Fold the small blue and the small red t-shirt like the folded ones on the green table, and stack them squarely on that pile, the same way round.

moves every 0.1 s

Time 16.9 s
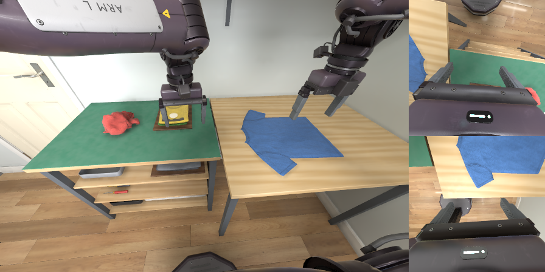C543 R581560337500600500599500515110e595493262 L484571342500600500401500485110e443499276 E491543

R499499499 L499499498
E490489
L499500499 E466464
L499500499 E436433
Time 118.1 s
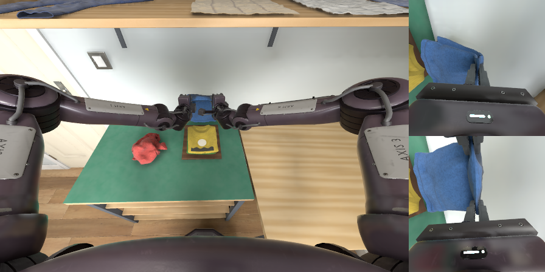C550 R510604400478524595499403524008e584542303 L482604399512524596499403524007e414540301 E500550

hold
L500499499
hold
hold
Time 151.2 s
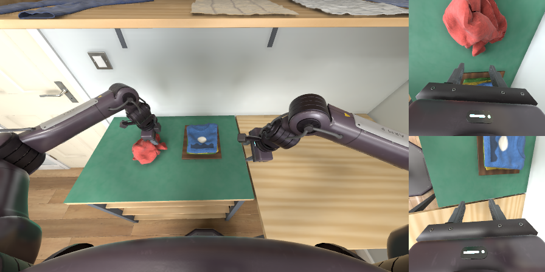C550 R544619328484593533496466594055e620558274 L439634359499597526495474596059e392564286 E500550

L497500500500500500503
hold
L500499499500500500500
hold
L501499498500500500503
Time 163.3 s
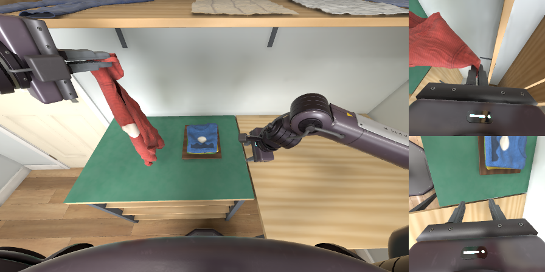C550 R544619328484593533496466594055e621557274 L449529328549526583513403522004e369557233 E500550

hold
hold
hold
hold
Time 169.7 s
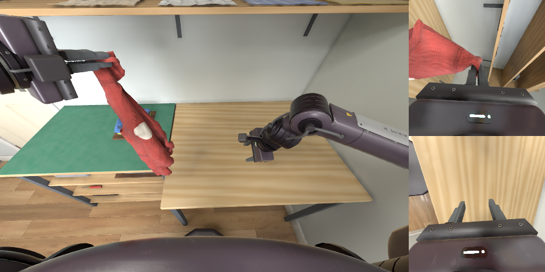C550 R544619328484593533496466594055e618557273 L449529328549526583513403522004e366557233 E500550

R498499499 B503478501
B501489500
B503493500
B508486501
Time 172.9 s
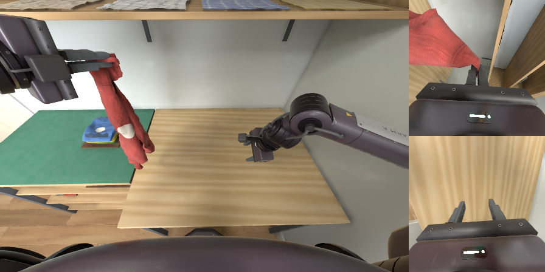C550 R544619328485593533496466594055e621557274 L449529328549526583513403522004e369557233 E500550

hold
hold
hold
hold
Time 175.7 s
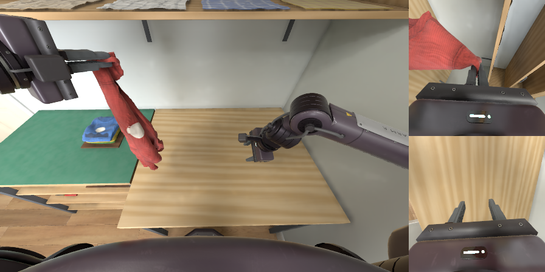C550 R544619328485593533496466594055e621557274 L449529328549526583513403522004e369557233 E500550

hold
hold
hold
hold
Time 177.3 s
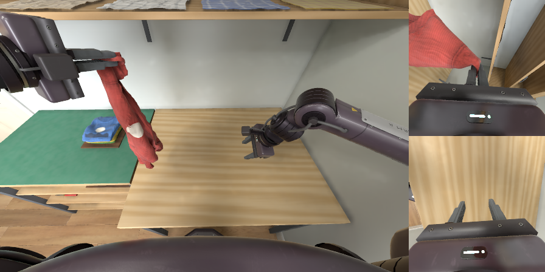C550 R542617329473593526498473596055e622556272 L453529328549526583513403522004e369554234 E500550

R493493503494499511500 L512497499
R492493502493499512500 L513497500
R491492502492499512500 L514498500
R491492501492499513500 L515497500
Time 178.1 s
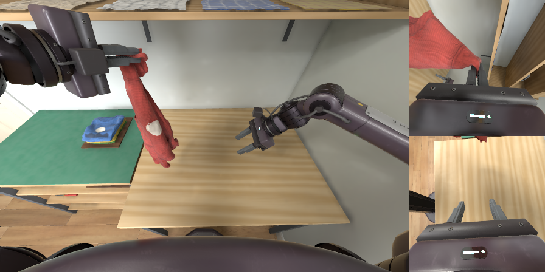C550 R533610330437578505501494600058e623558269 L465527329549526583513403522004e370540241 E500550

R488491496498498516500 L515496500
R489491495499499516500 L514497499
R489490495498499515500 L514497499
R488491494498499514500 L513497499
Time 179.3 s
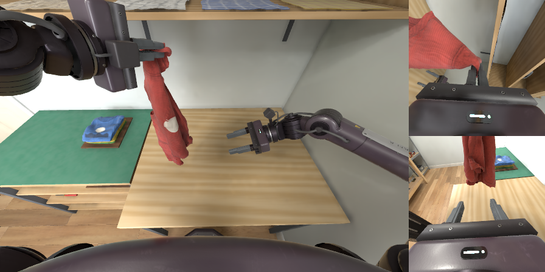C550 R523603326410543500500500600061e626563260 L477525330550526583513403522004e375527250 E500550

hold
hold
hold
hold
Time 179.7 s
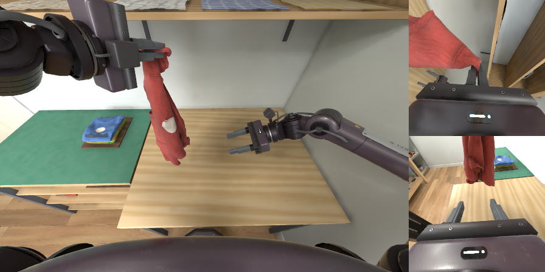C550 R523603326410543500500500600061e626563260 L477525330550526583513403522004e375527250 E500550

hold
hold
hold
hold
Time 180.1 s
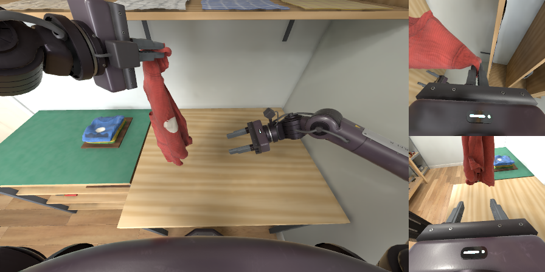C550 R523603326410543500500500600061e626563260 L477525330550526583513403522004e375527250 E500550

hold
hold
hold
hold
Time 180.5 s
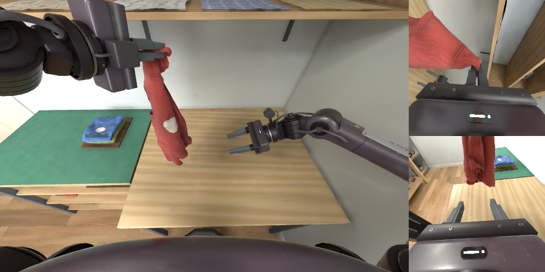C550 R523603326410543500500500600061e626563260 L477525330550526583513403522004e375527250 E500550

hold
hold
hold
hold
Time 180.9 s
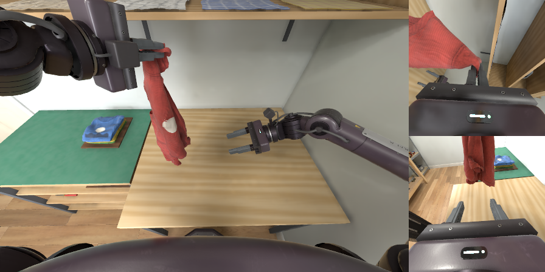C550 R523603326410543500500500600061e626563260 L477525330550526583513403522004e375527250 E500550

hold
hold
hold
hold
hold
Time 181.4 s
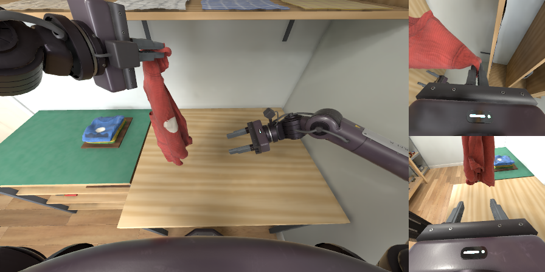C550 R523603326410543500500500600061e626563260 L477525330550526583513403522004e375527250 E500550

R494498498500500502500
R488496499500500504497
R483494499500500504500
R480493499500500505500
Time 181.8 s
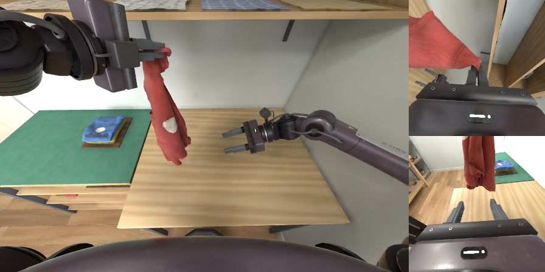C550 R517601326408538500500500600058e625565261 L477525330550526583513403522004e375527250 E500550

R476492499500500506500
R475492499500500506500
R474491499501500506500e493507512
R475491499501500506497
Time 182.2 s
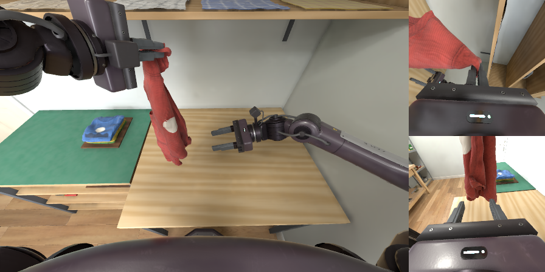C550 R506597326404529499499500600055e623568266 L477525330550526583513403522004e375527250 E500550

R477492499500500506500 L500499499
R479493499500500506500
R483494499500500505500
R487495500500500503500
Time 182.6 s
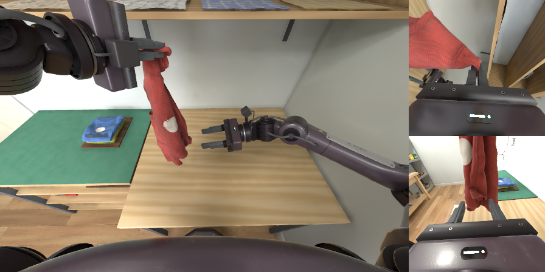C550 R497595326402522499499500600055e620572270 L477525330550526583513403522004e375527250 E500550

R493497499
hold
hold
R501499499
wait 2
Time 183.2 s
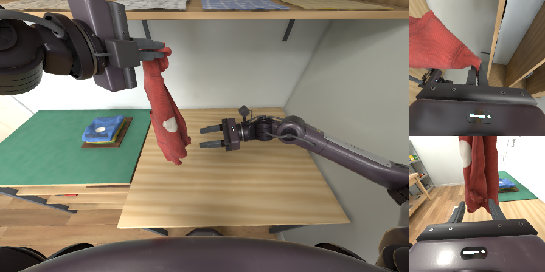C550 R496594326402521499499500600055e619573271 L477525330550526583513403522004e375527250 E500550

R496500499
R492500499
R488501499
R485501500
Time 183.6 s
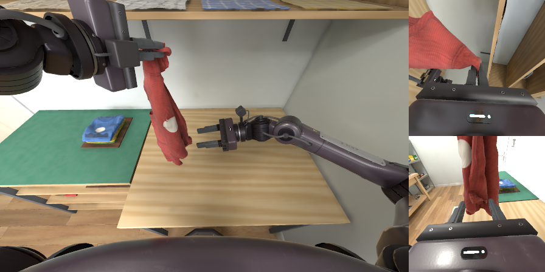C550 R493595327402521499499500600055e617574273 L477525330550526583513403522004e375527250 E500550

R483501500
R483501500
R484501499
R485501499
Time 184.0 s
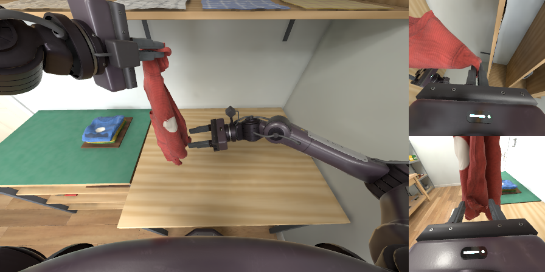C550 R486595327402521499499500600055e613577277 L477525330550526583513403522004e375527250 E500550

R487500499
R491500499
R496500499
R499499499
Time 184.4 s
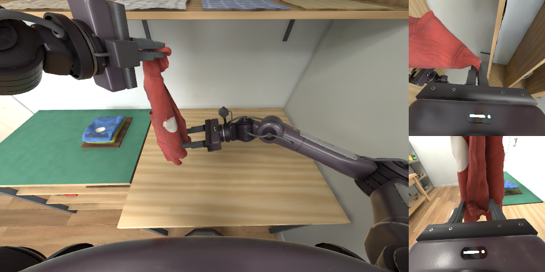C550 R481596327402521499499500600055e610578280 L477525330550526583513403522004e375527250 E500550

hold
R501499498500500501487
hold
hold
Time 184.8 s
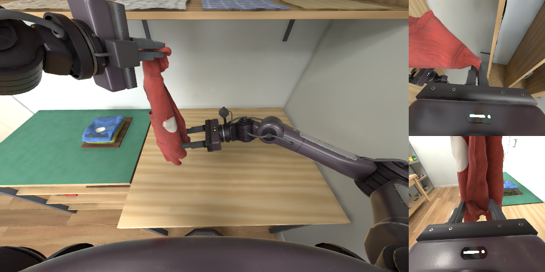C550 R481596327402521499499500600055e610579280 L477525330550526583513403522004e375527250 E500550

R500499499
hold
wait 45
R501499499500500500490
R501499499500500500490
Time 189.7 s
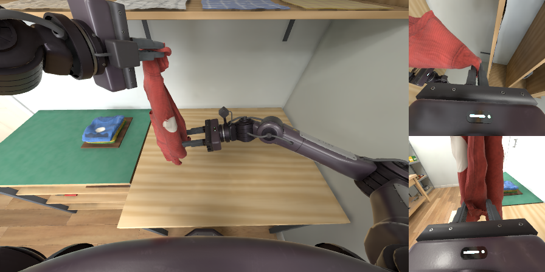C550 R481596327402521499499500600042e610579280 L477525330550526583513403522004e375527250 E500550

R500499499501500500490
hold
R500500498500500500490
hold
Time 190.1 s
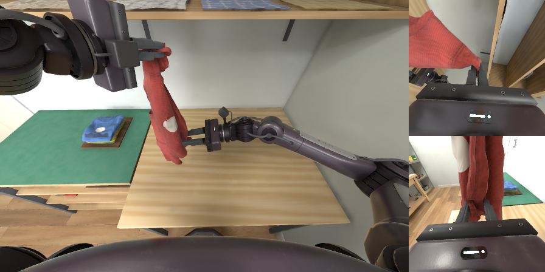C550 R481596327402521499499500600032e610579280 L477525330550526583513403522004e375527250 E500550

hold
R501499499
R501499499500500500490
R501499499500500500490
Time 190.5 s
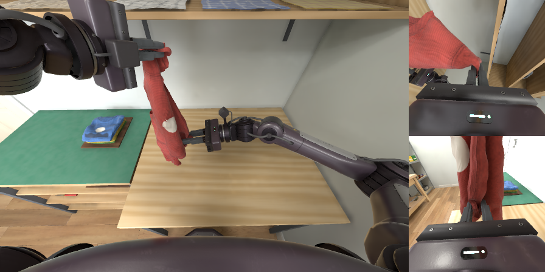C550 R481596327402521499499500600019e610579280 L477525330550526583513403522004e375527250 E500550

R500499499500500500496
hold
hold
hold
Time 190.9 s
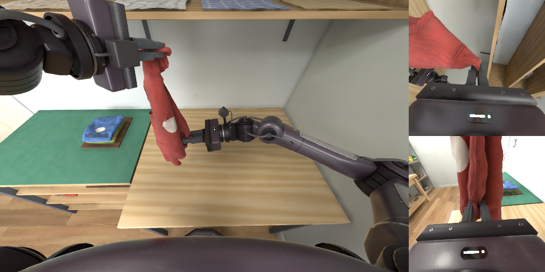C550 R481596327402521499499500600015e610579280 L477525330550526583513403522004e375527250 E500550

R501500499500500500493
R501500499500500500493
R501499499500500500495
hold
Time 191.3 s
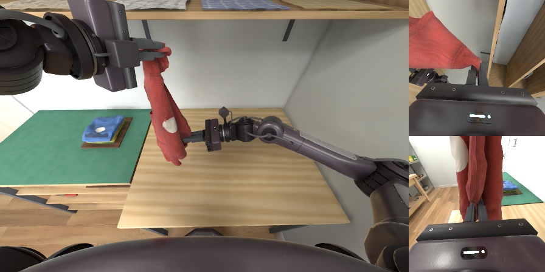C550 R481596327402521499499500600006e610579280 L477525330550526583513403522004e375527250 E500550

hold
hold
hold
hold
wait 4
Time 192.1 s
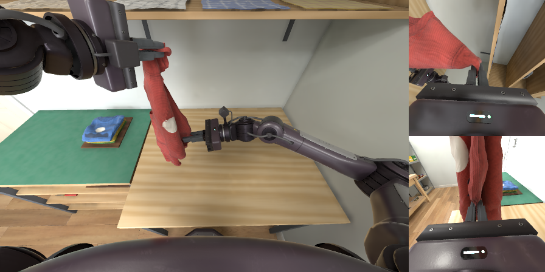C550 R481595327402521499499500600003e610579280 L477525330550526583513403522004e375527250 E500550

R503499499502501498500 L500500498
R506498499503502496500 L499500499500499500500
R509497499503503496500 L499500499500498500500
R510497500503503495500 L499500499500497500500
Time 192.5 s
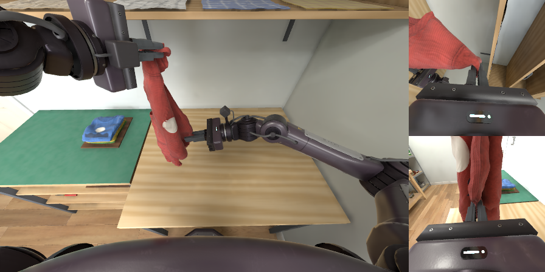C550 R483595327403524502501497600003e612577279 L477525331549526583513403523004e375527250 E500550

R511496500504503494500 L498501499500497500500
R511495500505503494500 L498502499499497500500
R512495501505503493500 L498502499499497500500
R513495501505504493500e507486497 L497502499499497500500
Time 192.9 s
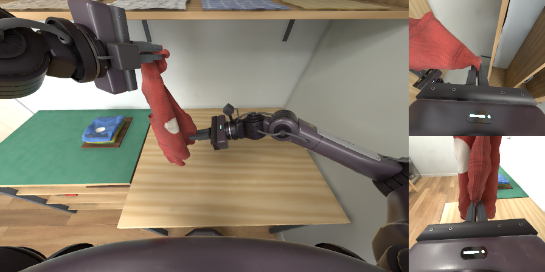C550 R488594328406533508505491599003e615572277 L476526331545527585512404524004e376525251 E500550

R514494501505505492500 L497502499499497500500e502494499
R514494501506505492500 L497502499500496500500
R515494500506504491500 L497502500500496501500
R515493501506505491500 L496503500499496500500
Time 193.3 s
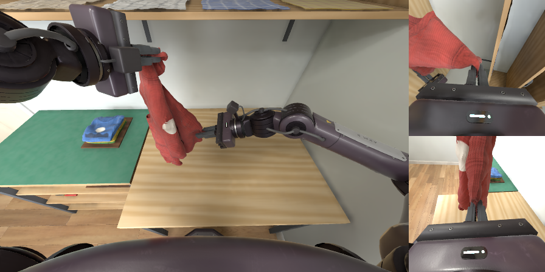C550 R495591329412544519511480597003e619567274 L474528331540528587511404526004e377523251 E500550

R516492502507506490500 L496504501499496500500
R516492502507505490500 L496504500499496500500
R517491501507505490500 L496504500498495500500
R516491501507506489500 L496504500499495500500
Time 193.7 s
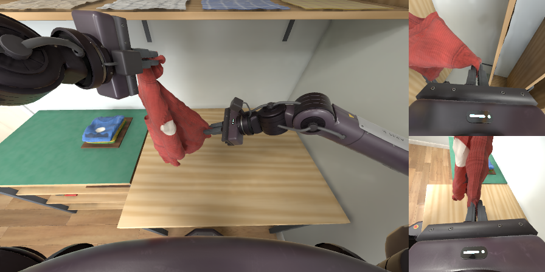C550 R501588330420553529515470594003e621561272 L472530332535530589509405529004e378520252 E500550

R517490502508506489500 L496505500499495500500
R516489502508506489500 L495505500499495500500
R516489502507506489500 L495505500499495500500
R515489502507506489500 L496505500499495500500
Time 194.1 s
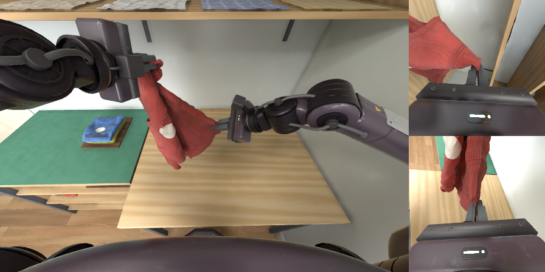C550 R509583332435562544517455588003e621556273 L470532333527532591506405531004e380517254 E500550

R515489502508506489500 L496505501499495500500
R515488502509506489500 L495505501498495500500
R515487502509506490500 L495506500498496500500
R514487502509507490500 L495506500499496501500
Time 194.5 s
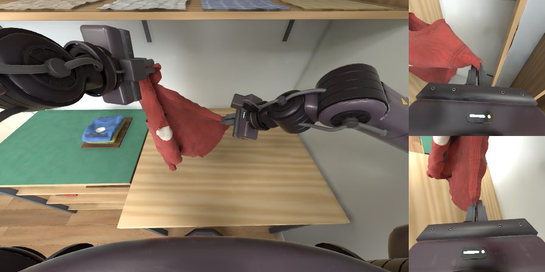C550 R516578333450564558517442579003e620551276 L468535334521534592504406534004e382515255 E500550

R513487502510507490500 L496506500499495501500
R513487502509506490500e493480508 L495506501498495501500
R513487502509506491500e494475505 L496506501498496501500
R512486502509506491500e493476506 L496506500499496501500
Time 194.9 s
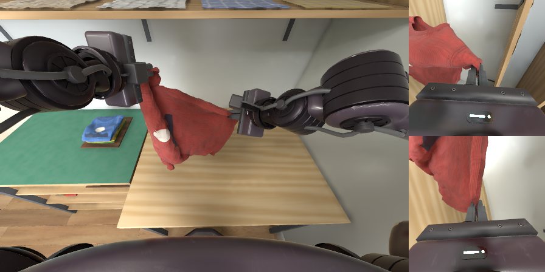C550 R522572334466561571515429569003e617543279 L466538335514537592503407537004e385511257 E500550

R511486501508505491500e492477506 L496506500499496501500
R511487501508505492500e490476504 L496507500498496500500
R510487502507505492500e490471501 L496506501498496500500
R509487502507505492500e490465497 L496506501499496501500
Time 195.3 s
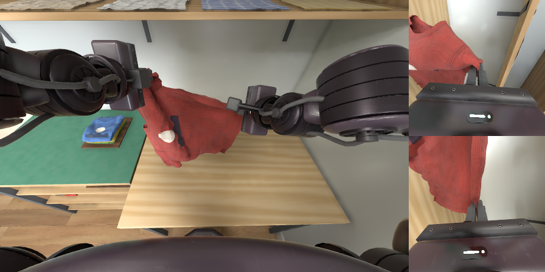C550 R526567336479556580510420559003e613532280 L464541335508539592502408539004e387509259 E500550

R509488501507505493500e489465494 L496505500499496501500
R508488500506505493500e489466494 L497505500499497501500
R507489500506504494500e488469493 L497504500499497500500e505494500
R506490500506504494500e488472491 L497504500499497500500e505491499
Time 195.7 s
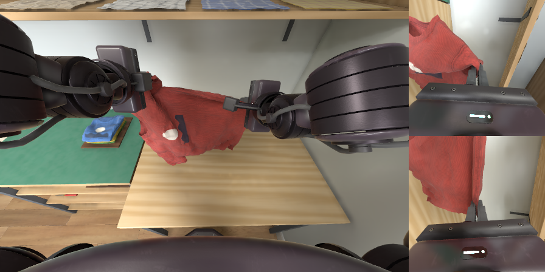C550 R530562337490549587505413550003e608516277 L463544336503541591501409541004e390506260 E500550

R506491500505503495500e488476492 L498504500e505493498
R506491500504503495500e488479493 L498504500499498501500e505493499
R505492500504503495500e488482495 L498503499499498501500
R504493500503503496500e490485496 L498502499500498500500
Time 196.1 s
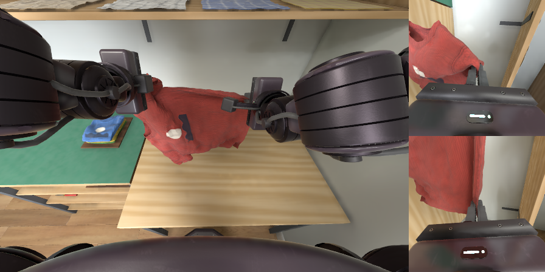C550 R532558337498544590500410544003e603506274 L462546337500542591500409542004e392503260 E500550

Re495492497
hold
R501499498501500500500
hold
